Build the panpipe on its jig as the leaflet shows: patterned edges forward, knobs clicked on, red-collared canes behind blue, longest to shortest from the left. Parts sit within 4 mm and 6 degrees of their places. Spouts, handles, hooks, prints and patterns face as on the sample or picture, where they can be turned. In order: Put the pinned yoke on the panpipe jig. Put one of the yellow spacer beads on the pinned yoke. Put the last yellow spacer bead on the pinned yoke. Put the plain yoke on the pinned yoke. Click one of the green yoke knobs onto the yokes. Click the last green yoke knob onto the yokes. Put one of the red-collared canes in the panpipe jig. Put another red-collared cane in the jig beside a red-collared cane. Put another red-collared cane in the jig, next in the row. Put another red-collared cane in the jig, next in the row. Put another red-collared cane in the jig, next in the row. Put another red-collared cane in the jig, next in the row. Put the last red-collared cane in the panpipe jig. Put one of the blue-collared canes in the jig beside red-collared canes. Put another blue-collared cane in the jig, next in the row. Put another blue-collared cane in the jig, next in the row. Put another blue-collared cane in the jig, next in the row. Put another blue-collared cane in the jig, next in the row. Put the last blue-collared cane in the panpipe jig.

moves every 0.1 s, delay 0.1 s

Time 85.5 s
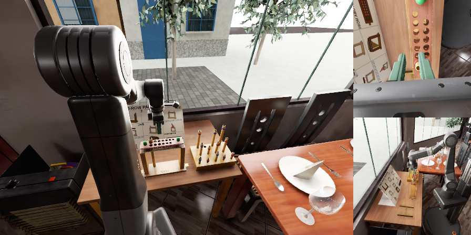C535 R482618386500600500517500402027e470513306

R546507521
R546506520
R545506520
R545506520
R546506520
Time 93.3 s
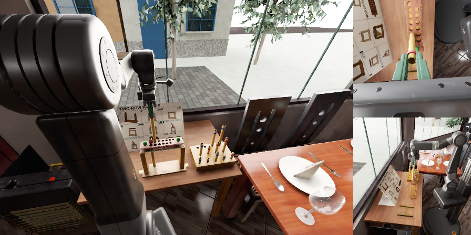C535 R473590381500600500517500402015e470510291

R500512499
R500512499
R500512499
R500512500
R500512500
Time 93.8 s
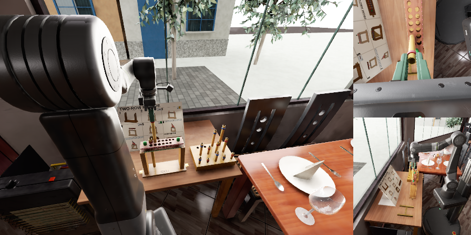C535 R473596381500600500517500402015e470511292

R499512499
R499512499
R500514499
R500521499
R500528500
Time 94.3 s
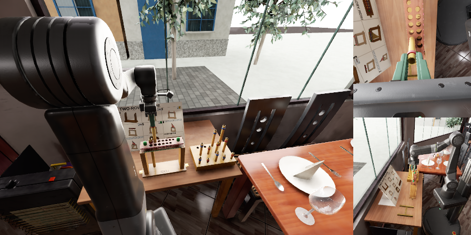C535 R473604381500600500517500402015e470511295

R500536499
R500542499
R500539499
R499532499
R499521499
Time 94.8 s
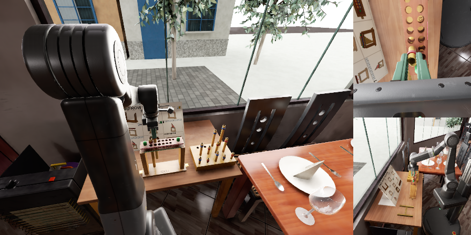C535 R473622381500600500517500402015e468513304

R500513499500500500510
R500506499500500500506
hold
hold
hold
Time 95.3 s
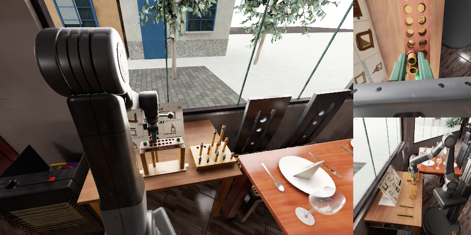C535 R473629381500600500517500402021e468514308

hold
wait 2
R500491499
R502481500
R510472502
R522470504500500500505
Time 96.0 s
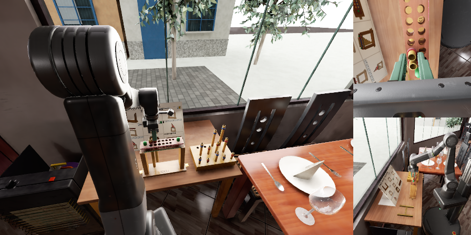C535 R474624381500600500517500402021e468513306

R537483507
R547499510
R552508511
R553509511
R553509511
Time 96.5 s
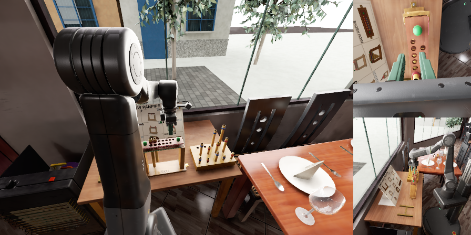C535 R496620386499600500517500402026e474514308

R553508511
R552508511
R552508511
R552508511
R552507510
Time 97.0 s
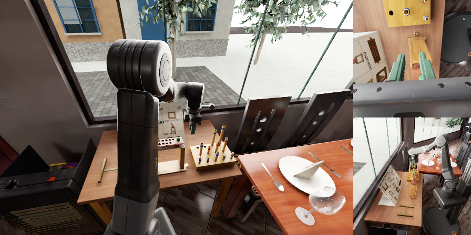C535 R525625392499600500517500402026e484519321

R552507510
R552508510
R552508510
R552508511
R552508511
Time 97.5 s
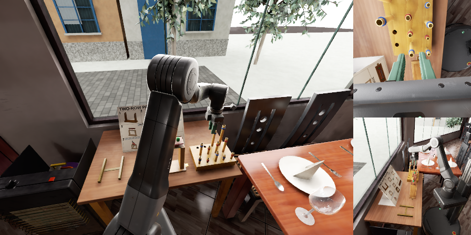C535 R553629398499600500517500402026e499529332

R551509510
R545515509
R536521507
R521522504
R508518501
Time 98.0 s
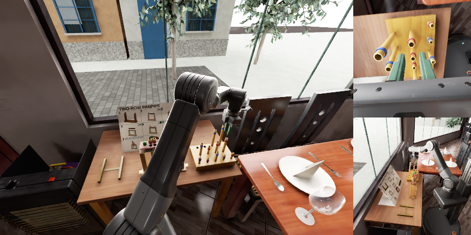C535 R576638403499600499517500402026e515543342

R500509500
hold
R499500499
R499500499
R499500499
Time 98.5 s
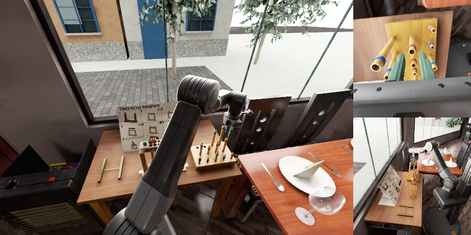C535 R577641404500600500517500402026e517545344

R499505499
R499511499
R499516499
R499518499
R499516499
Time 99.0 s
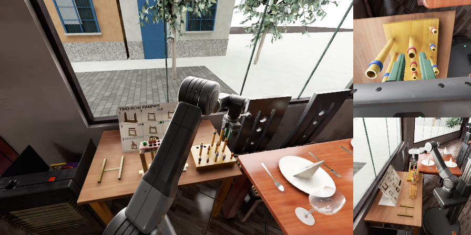C535 R577647404500600500517500402026e518547345

R499512499
R499506499
hold
R500499500
R500499500500500500484
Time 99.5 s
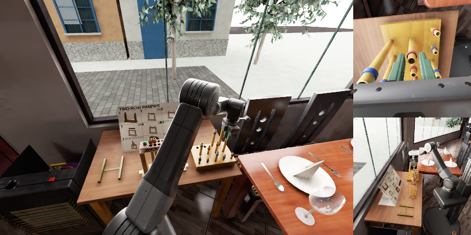C535 R577652403500600500517500402026e519549346

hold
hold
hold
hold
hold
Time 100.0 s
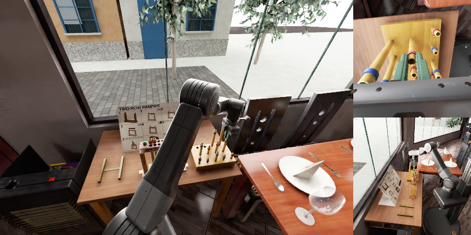C535 R577652404500600500517500402014e519549347

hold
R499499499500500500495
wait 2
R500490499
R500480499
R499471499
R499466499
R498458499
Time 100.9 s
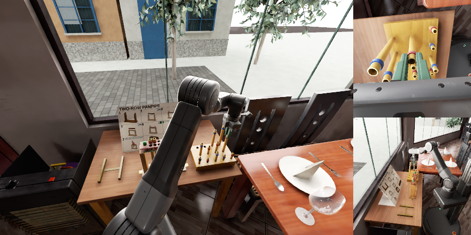C535 R577643404500600500517500402015e517546345

R495453498
R489449497
R482448496
R474451493
R467457491500500500500
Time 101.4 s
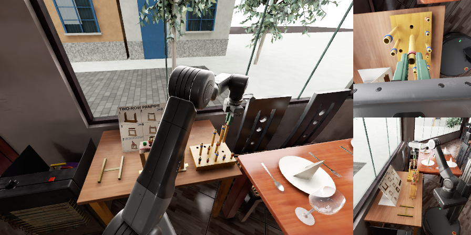C535 R572617402500600500517500402014e511537338

R460464490
R455470490
R450476489
R448481488
R448483488
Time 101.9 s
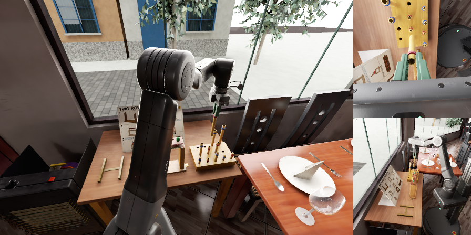C535 R548600397500600500517500402014e496524325

R448484488
R447484488
R447484487
R447484487
R448484488
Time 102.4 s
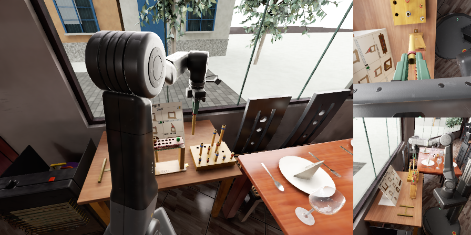C535 R523593392500600500517500402014e482515311

R448484488
R447484488
R447484487
R448485488
R452494489
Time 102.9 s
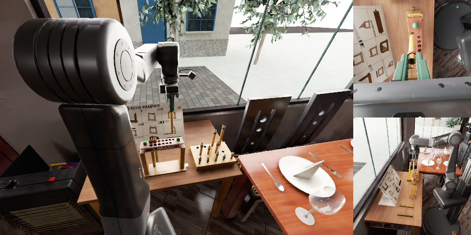C535 R493584385500600500517500402014e473511297

R459503491
R475512494
R490515497
R498511499
hold
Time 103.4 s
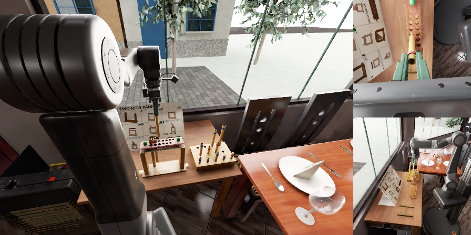C535 R478587382500600500517500402014e471510291

hold
hold
R500507500
R500514500
R500517500
R499516499
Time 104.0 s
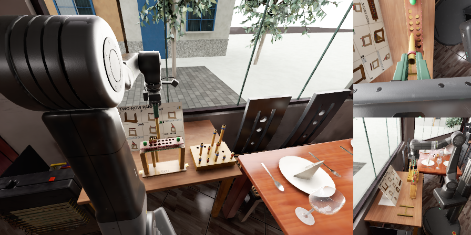C535 R478592382500600500517500402014e471511292

R499513499
R500510499
hold
R500501499
hold
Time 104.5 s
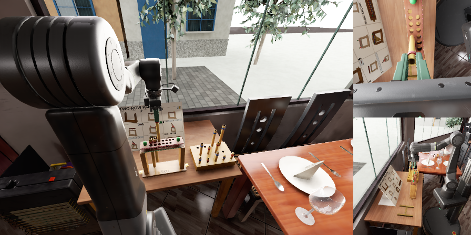C535 R478597382500600500517500402014e471511294

hold
R500504499
R500510499
R500513499
R499512499
R499512500
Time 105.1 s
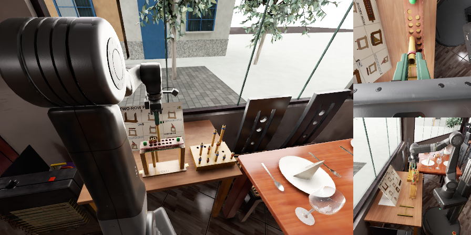C535 R478601382500600500517500402014e470511295

R500512499
R500513499
R500513499
R500513499
R500515499
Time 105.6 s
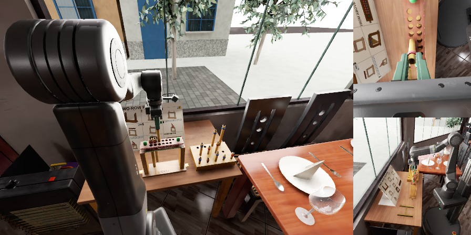C535 R478608382500600500517500402014e470511298

R500524500
R500532500
R500535499
R499532499
R499523499
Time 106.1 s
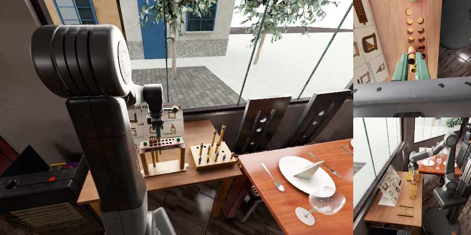C535 R478622382500600500517500402014e470513305

R500514499500500500510
R500506499500500500506
R500501499
hold
hold
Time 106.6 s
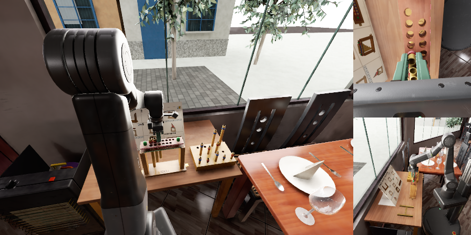C535 R478629382500600499517499402019e469514309

hold
hold
hold
R500491500
R501482500
R509473501
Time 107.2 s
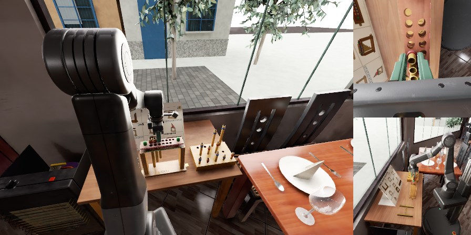C535 R478629382500600499517499402020e469514308

R520472503500500500505
R535484507
R546500510
R551510512
R551511511
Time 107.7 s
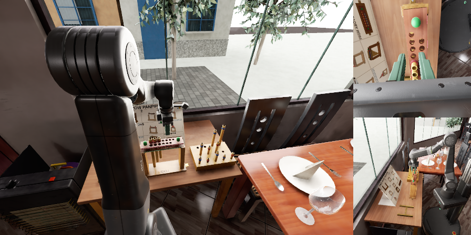C535 R492619385500600500517500402025e473514308

R551510511
R551510511
R551510511
R551510510
R550510510
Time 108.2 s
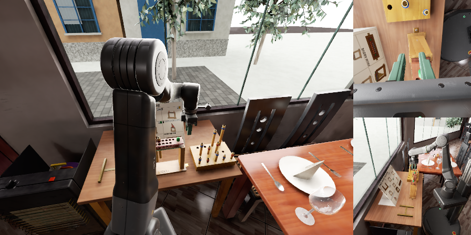C535 R520625391499600499517499402025e484519321

R550510510
R550510511
R551510511
R550513511
R546517509
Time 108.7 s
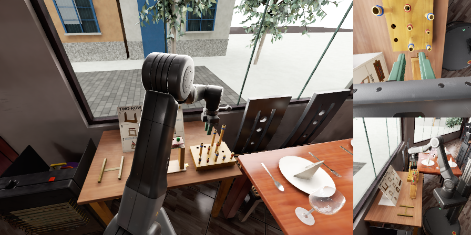C535 R545630397499600499517499402025e498528333

R536527507
R525533505
R512530502
R503520500
R499509499
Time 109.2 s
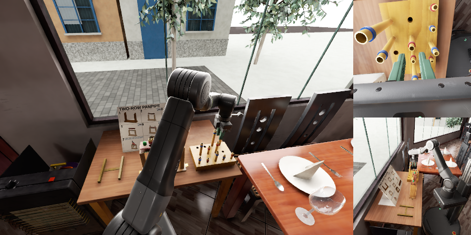C535 R564644401499600499517499402025e510540342

hold
hold
hold
R499505500
R499512499
R500517499
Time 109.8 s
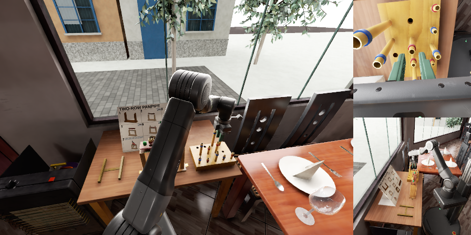C535 R565648401500600500517500402025e511541343

R500517500501500500500
R499516499
R499512499
R499506499
hold
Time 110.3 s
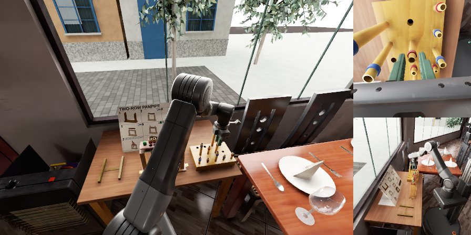C535 R565657401500600500517500402025e513545346

hold
R500499499500500500484
hold
hold
hold
hold
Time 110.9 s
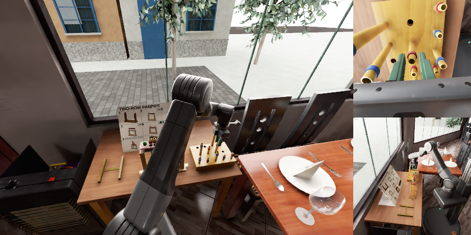C535 R565658401500600500517500402025e513545346

hold
hold
R499499499500500500495
hold
R499499499500500500504
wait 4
R500491500
R500481500
R499471499
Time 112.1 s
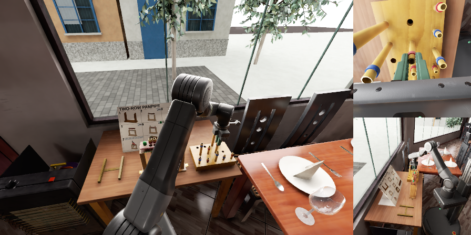C535 R565657401500600500517500402013e513545346

R499466499
R498460498
R495455498
R487452496
R479452495
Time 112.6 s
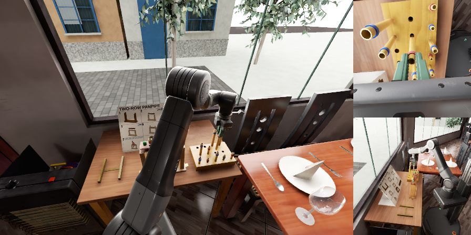C535 R564637401500600500517500402013e508537339

R470456492
R463461490
R458467489
R455472489
R453474489
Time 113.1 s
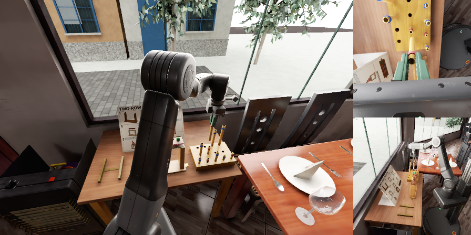C535 R550617398500600500517500402013e496524327

R452474489
R453474488
R453474488
R453474489
R453475489
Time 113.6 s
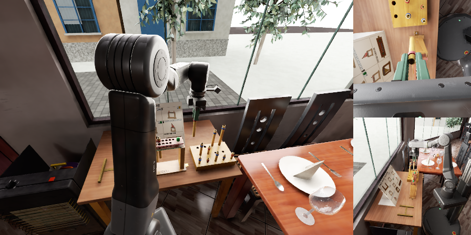C535 R522602392500600500517500402013e482516312

R453474488
R453474488
R452475488
R453479489
R459496490
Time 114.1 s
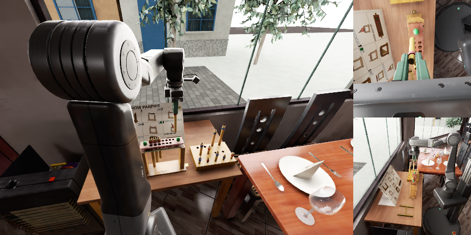C535 R497588386500600500517500402013e474511298

R467514492
R481521495
R493518498
R499511499
hold
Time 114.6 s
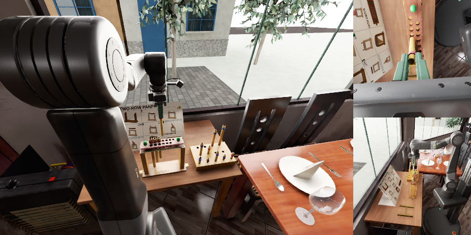C535 R483593383500600500517500402013e471511294

hold
hold
R501507500
R501514500
R501517500
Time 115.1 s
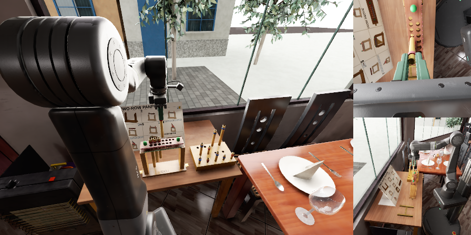C535 R483595383499600500517500402013e471511295

R500516500
R500513500
R500510499
hold
R499501499
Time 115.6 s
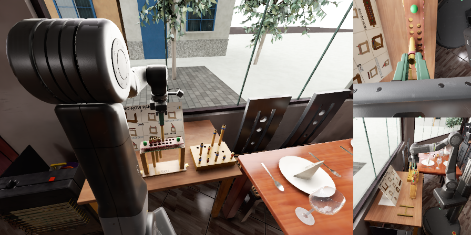C535 R483603383499600500517500402013e471511297

hold
hold
R500505499
R500510499
R500513499
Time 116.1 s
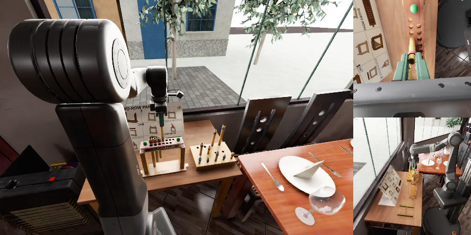C535 R483604383500600500517500402013e471511298

R500513499
R500513500
R499513499
R499513499
R500513499
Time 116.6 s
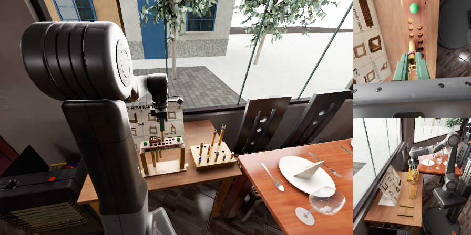C535 R483611383499600500517500402013e471512301

R500516499
R500519499
R499525500
R499529499
R500524499
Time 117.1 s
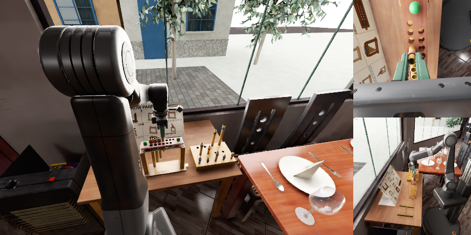C535 R483623383499600500517500402013e471513306

R500515499500500500510
R500507499500500500506
hold
hold
hold
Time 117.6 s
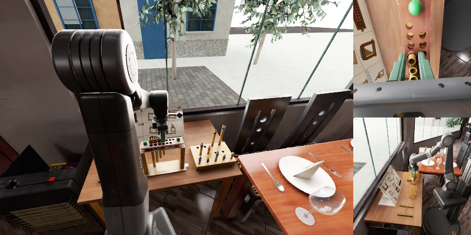C535 R483629383499600499517500402023e471515310

hold
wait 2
R499491500
R500481500
R506469500
R514463502501500500505
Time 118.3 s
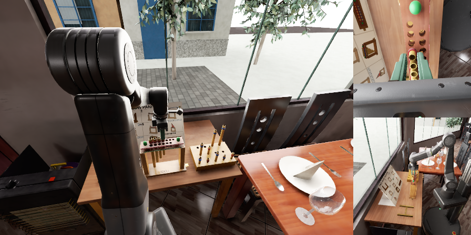C535 R483626383499600499517500402019e471514308

R529478506
R542498510
R549513512
R549518511
R548521510
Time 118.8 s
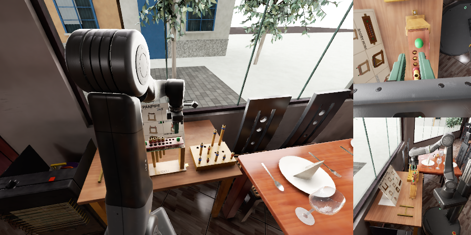C535 R503620388499600500517500402024e476515310

R548521511500500499500
R548520511
R547520510
R547520510
R547521511
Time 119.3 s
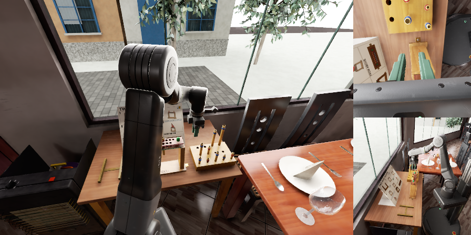C535 R529631394499600500517500402024e487522325

R546523510
R542526509
R532533507
R521537504
R510531502
